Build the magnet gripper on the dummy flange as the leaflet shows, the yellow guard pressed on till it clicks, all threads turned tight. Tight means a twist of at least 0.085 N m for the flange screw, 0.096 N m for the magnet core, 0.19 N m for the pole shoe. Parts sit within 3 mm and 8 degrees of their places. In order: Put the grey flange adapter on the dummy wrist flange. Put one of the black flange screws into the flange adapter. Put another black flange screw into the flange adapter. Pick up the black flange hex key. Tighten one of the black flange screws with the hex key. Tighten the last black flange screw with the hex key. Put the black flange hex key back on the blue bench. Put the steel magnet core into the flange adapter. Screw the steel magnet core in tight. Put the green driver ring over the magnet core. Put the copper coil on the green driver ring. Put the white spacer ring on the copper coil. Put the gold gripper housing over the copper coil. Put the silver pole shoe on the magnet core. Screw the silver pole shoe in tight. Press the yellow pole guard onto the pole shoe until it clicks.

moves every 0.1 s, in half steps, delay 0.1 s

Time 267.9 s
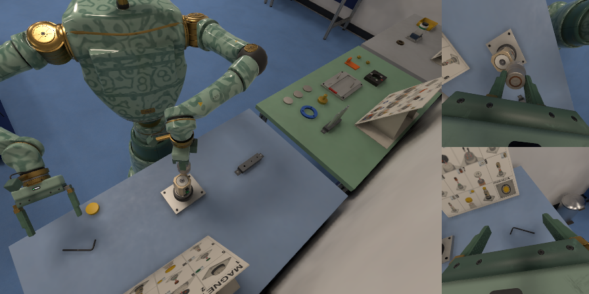C554 R399674297540557429413500451110e316627371 L485668352500600500499500600036e532599404

L498494485502500501500
L496494465
L494494456502500501500
L496496462502500501500
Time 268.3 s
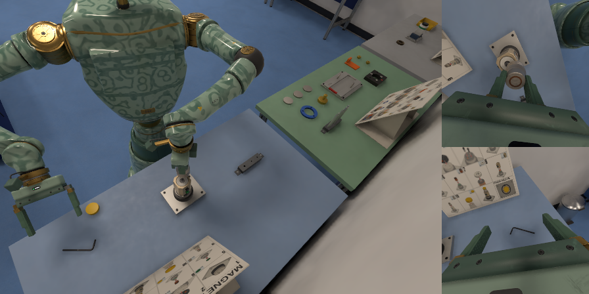C554 R399674297540557429413500451110e316627371 L485668345499600501499499600036e528600401

L498502477
L499508494
L499510502
L501510503
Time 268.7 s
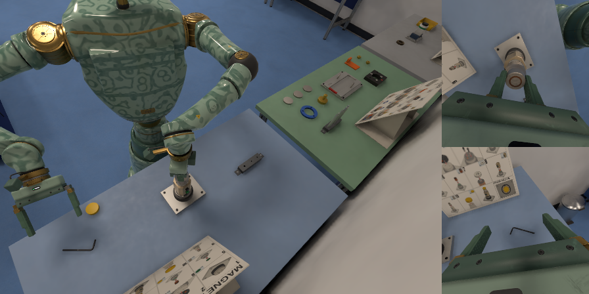C554 R399674297540557429413500451110e316627371 L485670342499600502499498600036e525603399

L499510502
L499510502
L499504502
hold
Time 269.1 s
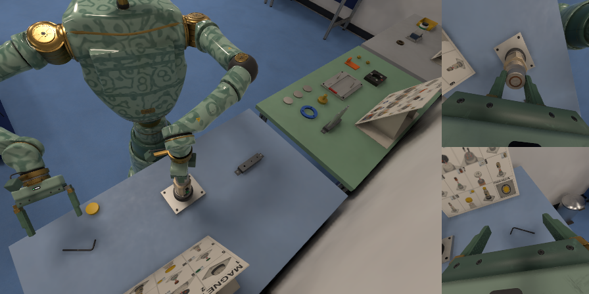C554 R400674298540557429413500451110e316627371 L485672342499600501499499600036e525604399

hold
L499498502502546501500
L499498502502594501500
L499496502501610503500
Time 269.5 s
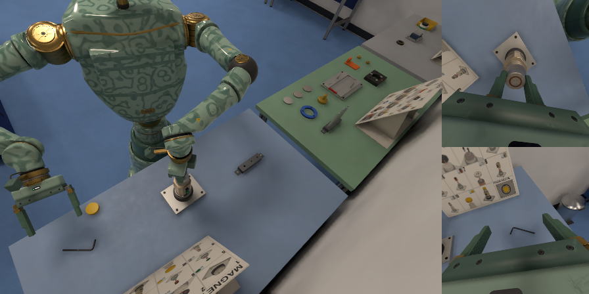C554 R399674297540557429413500451110e316627371 L485673342499600501534499594036e526607399

L497496501501610503500
L497496501502610501500
L497496501500610500500
L499496502499608502500
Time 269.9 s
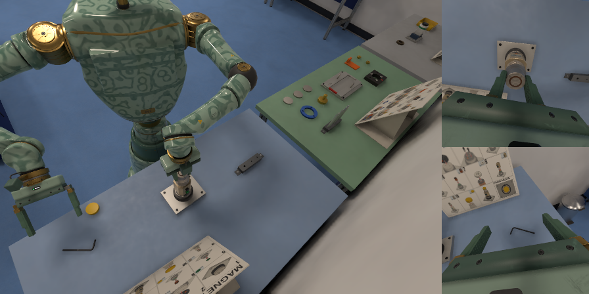C554 R400674297540557429413500451110e316627371 L485673342499600501593500538036e527613399

L499496502502610501500
L496496502500610500500
L498496503499610502500e497538501
L499496502501610503500
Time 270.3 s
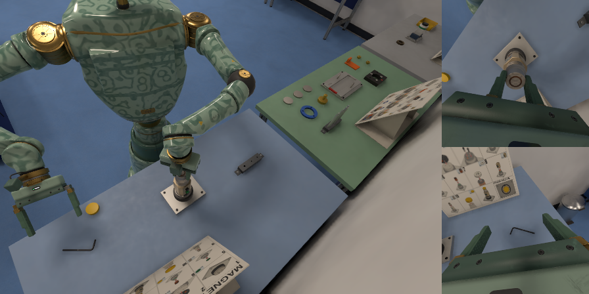C554 R399674297540557429413500451110e316627371 L485673342499600501590501456036e527620399

L498496503500610500500
L498496503499610502500
L499496502501610503500
L500496504500610500500
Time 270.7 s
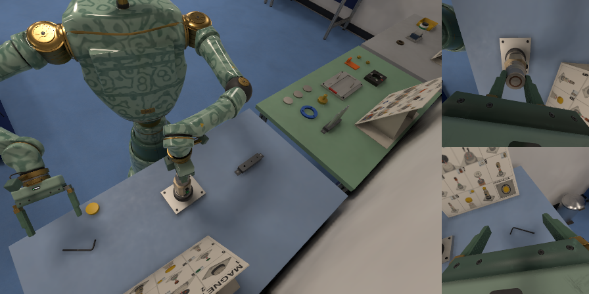C554 R399674297540557429413500451110e316626371 L484673342499600502527502404036e525627399

L500496504500610500500
L501496503502610501500
L501496503500610500500e487534501
L501496503499610502500
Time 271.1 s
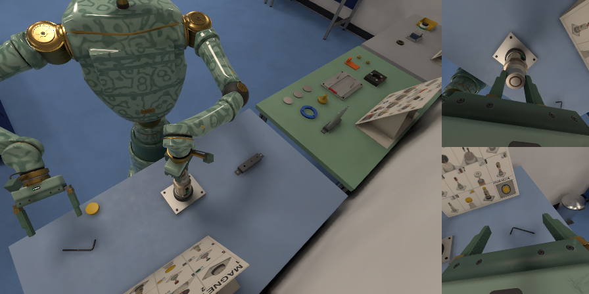C554 R399674297540557429413500451110e316627371 L484673342499600501446501416036e523633400

L501496503499608502500
L501496503499610502500
L502496501499610502500e492516502
L502496501499610502500e499506502
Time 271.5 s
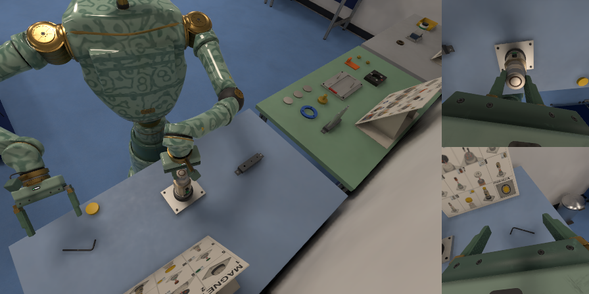C554 R399674297540557429413500451110e316627371 L485673343499600502401500485036e521638400

L502496501499610502500e503496499
L502496501499610502500e503498502
L502496501499610502500e502500501
L502496501499610502500
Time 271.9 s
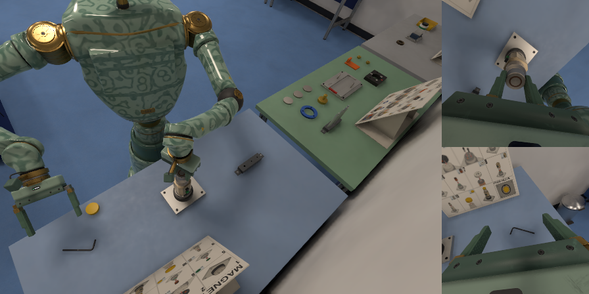C554 R399674297540557429413500451110e316627371 L485673343500600502423499563036e521638400

L502496501501602503500
L502496501501564503500
L501496503499522502500
hold
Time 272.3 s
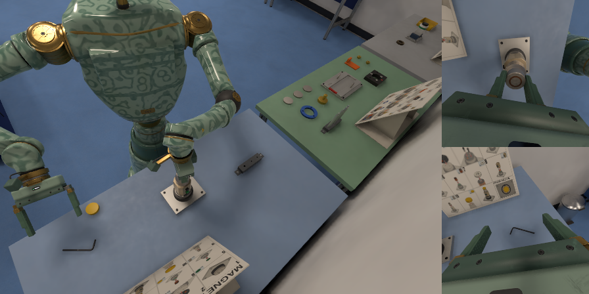C554 R399674297541557429413500451110e316627371 L485673342499600501462499593036e519641400

hold
L502500501500498500514
hold
hold
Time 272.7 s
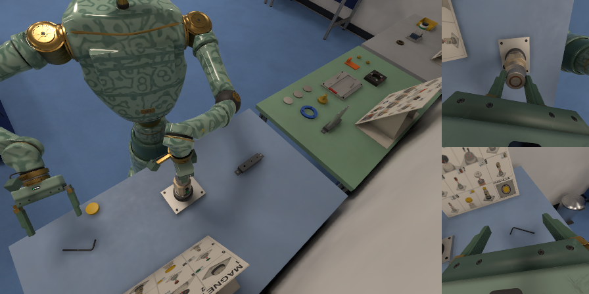C554 R399674298541557429413500451110e316627371 L485673342499600501462499592050e519641400

L499500502
L499500502502492501500
L499500502502454501500
L497500501500412500500
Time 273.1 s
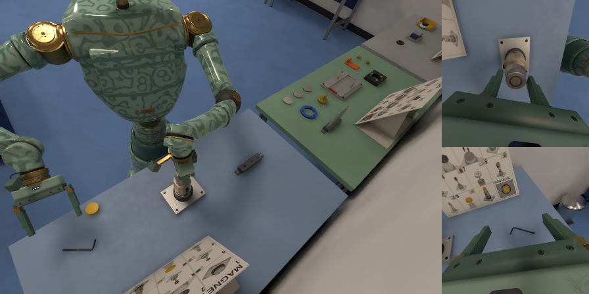C554 R399674298541557429413500451110e316627371 L485673342499600502448498586050e520640400

L497498501500394500500
L499498502500392500500
L499498502501390498500
L499498502500388500500
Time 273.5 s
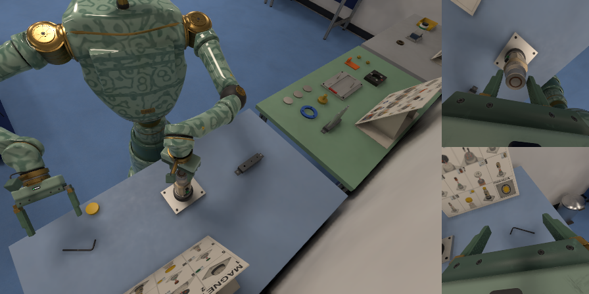C554 R399674298541557429413500451110e316627371 L485673342499600502402499520050e523633400

L500498500500390500500e510478499
L500498500500392500500
L500498500500390500500
L499498502500390500500
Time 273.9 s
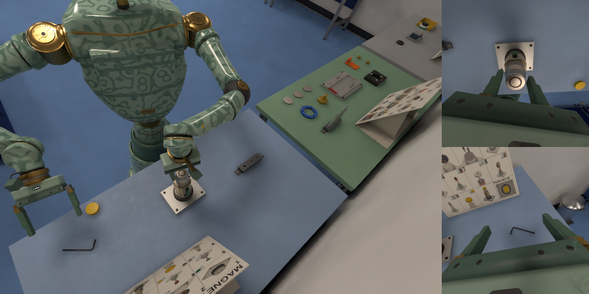C554 R399674297541557429413500451110e316627371 L485673342499600501420500440050e526627400

L499498502500390500500
L499498502500390500500
L502498501502390501500
L502498501502390501500
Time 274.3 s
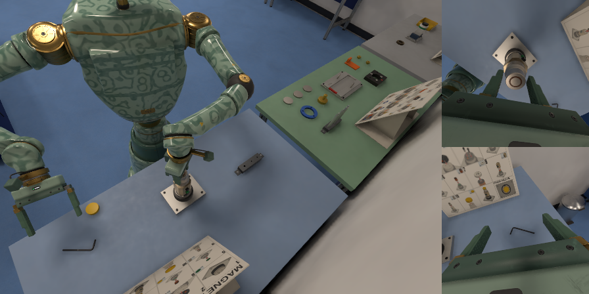C554 R399674298540557429413500451110e316627371 L485673342499600501491501400050e527621399

L500498500500390500500
L499498502500390500500
L499498502500390500500
L499500502500392500500
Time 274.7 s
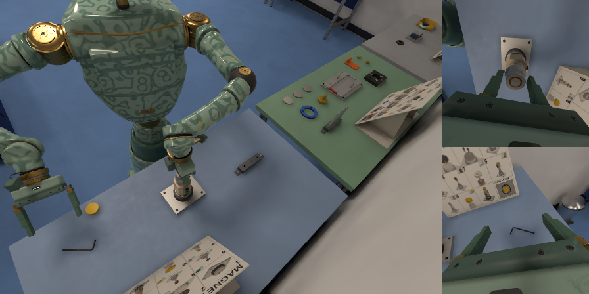C554 R399674298540557429413500451110e316627371 L485673342499600501569501427050e527614399

L499500502502390501500
L500498500502390501500
L500498500500390500500
L501498503501390498500
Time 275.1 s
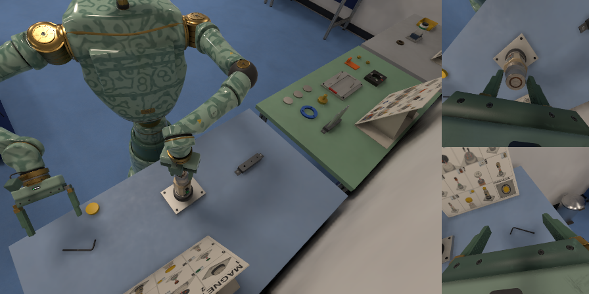C554 R399674298540557429413500451110e316627371 L485673342499600501600501503050e526607399

L501498503500392500500
L499498502500390500500
L499498502500390500500
L500498500500390500500
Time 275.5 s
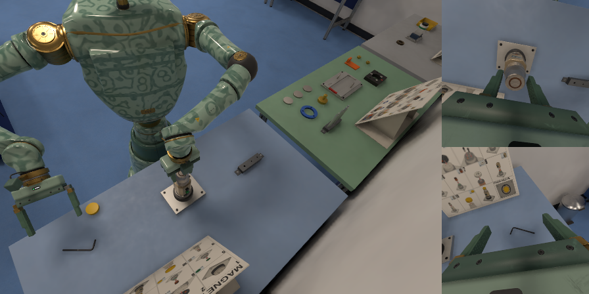C554 R399674298540557429413500451110e316627371 L485673342499600502564500577050e524601399

L499500502500392500500
L499500502500400500500
L499498502500436500500
hold
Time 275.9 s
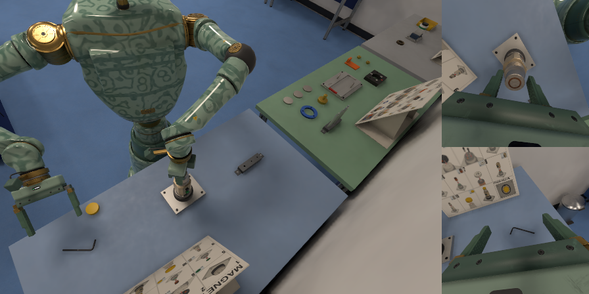C554 R399674298540557429413500451110e316627371 L484673342499600502500498600050e522595399

L502500501500498500500
hold
L500498500500500500460
L499498502500500500460
L499498502500500500460
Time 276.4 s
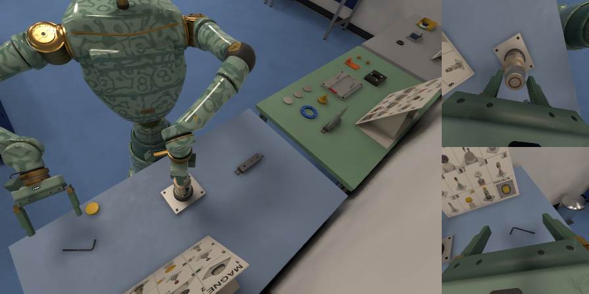C554 R399674298541557429413500451110e316627371 L485673342499600502499498600050e522595399

hold
hold
hold
L499500502500500500463
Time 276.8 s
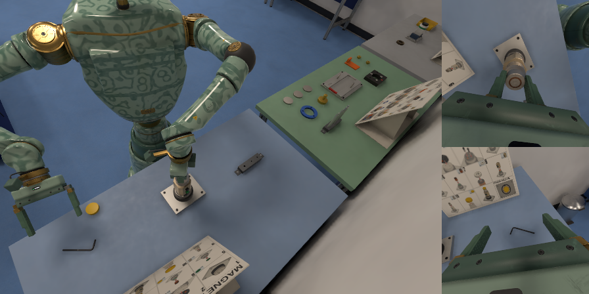C554 R399674297540557429413500451110e316627371 L485673342499600502499498600037e522595399

L501500503
L501500503500508500500
L501500503500548500500
L501500503500590500500
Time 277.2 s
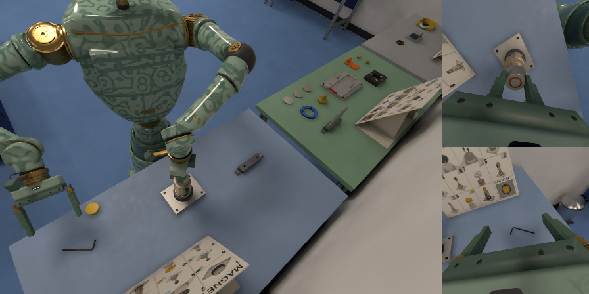C554 R399674297541557429413500451110e316627371 L485673342499600502515499599036e522597399

L499500502500606500500
L499500502500608500500
L499500502499610502500
L500500500499610502500
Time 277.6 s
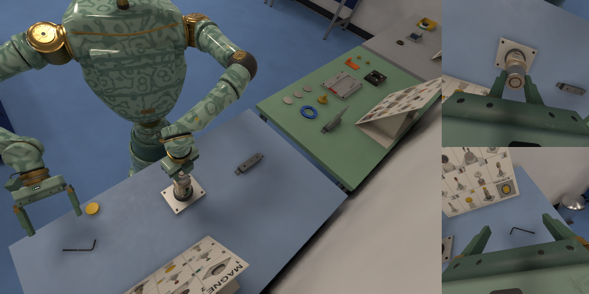C554 R399674298541557429413500451110e316627371 L485673342499600502583500556036e525604399

L500500500501610503500
L500500500501610503500
L499500502499610502500
L499500502499610502500
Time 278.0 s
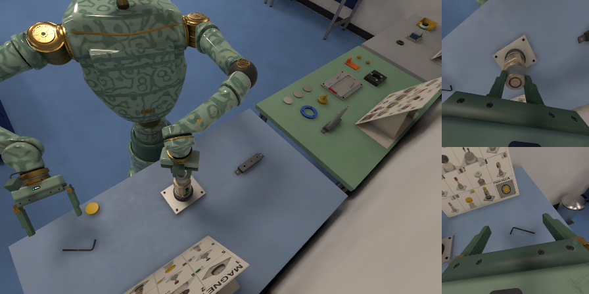C554 R399674298541557429413500451110e316627371 L485673343499600501597501476036e527611399

L497500501501610503500
L497500501501610503500
L497500501501610503500
L497500501501610503500
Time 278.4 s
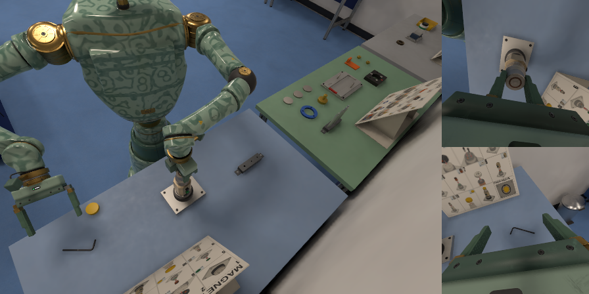C554 R399674298540557429413500451110e316627371 L485673342499600501546501411036e527617399

L497500501501610503500
L499500502502610501500
L499500502502610501500
L498500503502610501500
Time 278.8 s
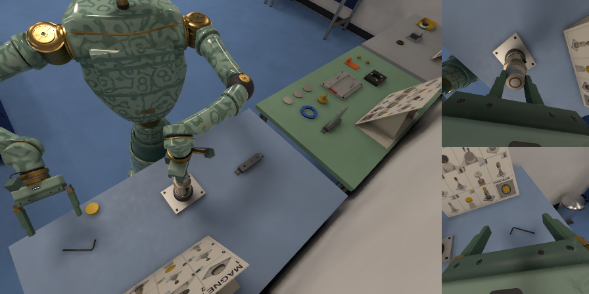C554 R399674297540557429413500451110e316627371 L485673342499600501465501406036e527623399

L498500503500610500500
L498500503502610501500
L499500502502610501500
L498500503500610500500
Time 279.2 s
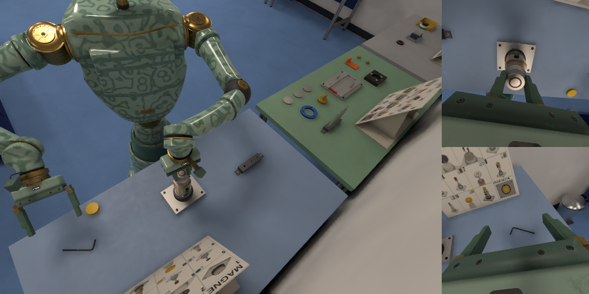C554 R399674297540557429413500451110e316627371 L485673342499600501407500464036e525629400

L500500504499610502500
L501500503502612501500
L501500503500610500500
L501500503499608502500e483532501
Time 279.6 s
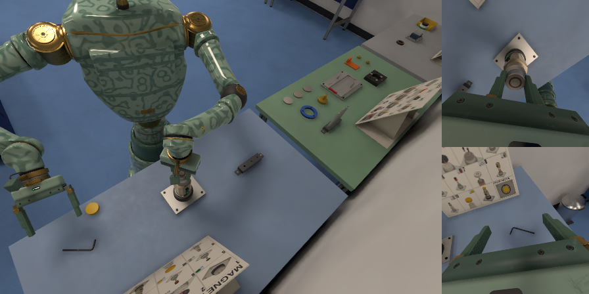C554 R399674297541557429413500451110e316627371 L485673342499600501411499545036e523635400

L501500503502610501500
L501500503499604502500
L502500504499564502500
L502500504502522501500
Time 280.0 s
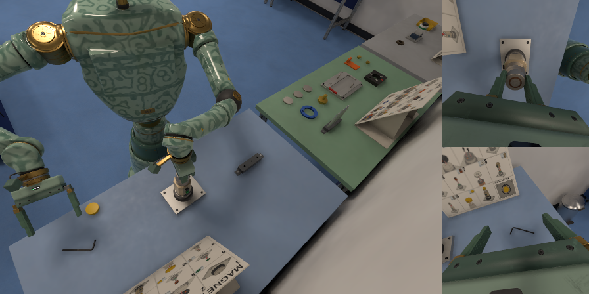C554 R399674297541557429413500451110e316627371 L484673342499600501461499592036e520640400

hold
hold
L502500504502498501514
hold
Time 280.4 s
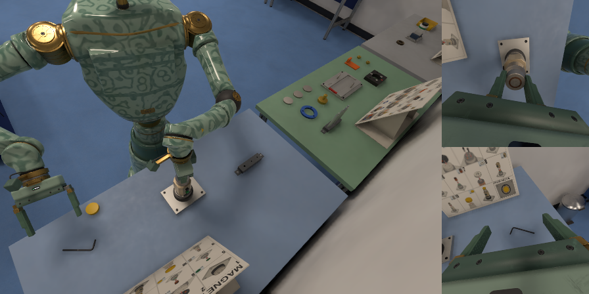C554 R399674297541557429413500451110e316627371 L485673342499600501462498593050e520640400

hold
hold
L498498499500492500500
L500498500500454500500
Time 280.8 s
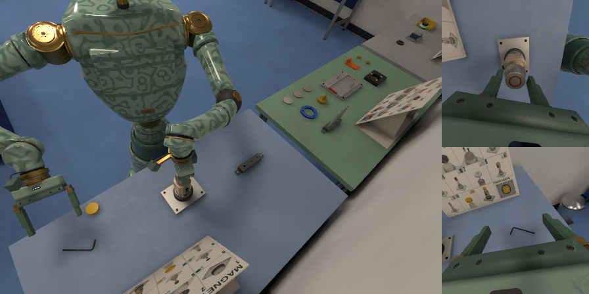C554 R399674298541557429413500451110e316627371 L485673342499600502460498592050e520640400

L499498502501412498500e510482499
L499498502501394498500
L500498500500390500500
L500498500500390500500
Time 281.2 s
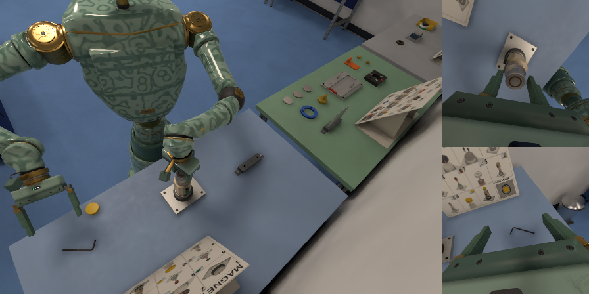C554 R399674298540557429413500451110e316627371 L485673342499600502408498540050e523635400

L500498500500390500500
L499498502500390500500
L499498502500390500500
L500500500500390500500
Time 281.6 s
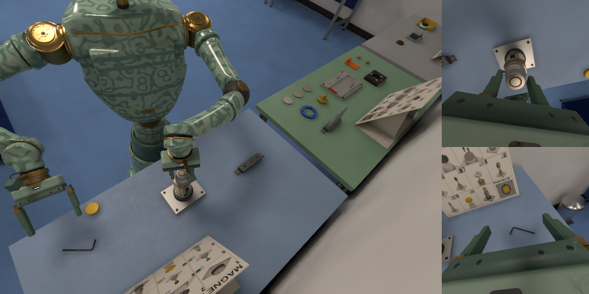C554 R399674298540557429413500451110e316627371 L485673342499600501409500458050e525628400

L500500500500392500500
L499498502500392500500
L499498502500390500500
L501498503502390501500
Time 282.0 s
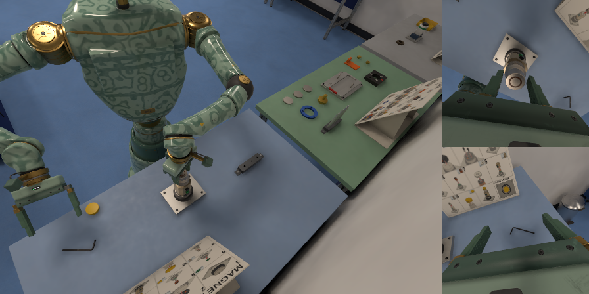C554 R399674298541557429413500451110e316627371 L484673342499600501471501404050e527622400

L502498501502390501500e501478498
L500498500501390498500
L499498502501390498500
L499498502500390500500
